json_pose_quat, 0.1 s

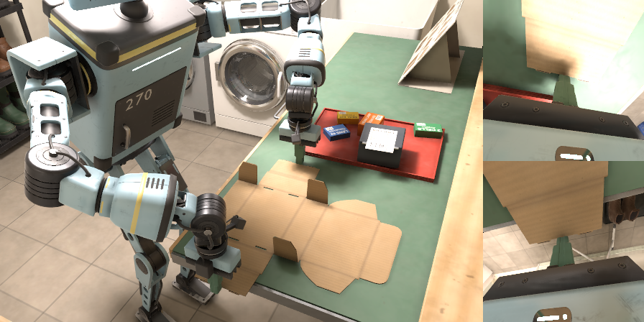R 571 -275 835, 0 -3 -100, 98 20 -1, 0. L 460 228 838, 1 2 -100, -97 -23 -2, 0. Base. Camera 1069 -723 1662, -54 60 -59, 77 63 -5
{"right": {"position": [0.571, -0.275, 0.835], "rotation": [0.008, 0.632, 0.775, -0.010], "gripper": 0.000}, "left": {"position": [0.460, 0.228, 0.838], "rotation": [0.013, -0.784, 0.620, 0.004], "gripper": 0.000}, "base": [0.000, 0.000, 0.000]}

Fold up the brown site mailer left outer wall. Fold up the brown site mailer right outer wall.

{"right": {"position": [0.570, -0.266, 0.836], "rotation": [0.002, 0.629, 0.778, -0.005]}, "left": {"position": [0.461, 0.220, 0.839], "rotation": [0.063, -0.781, 0.620, -0.049]}}
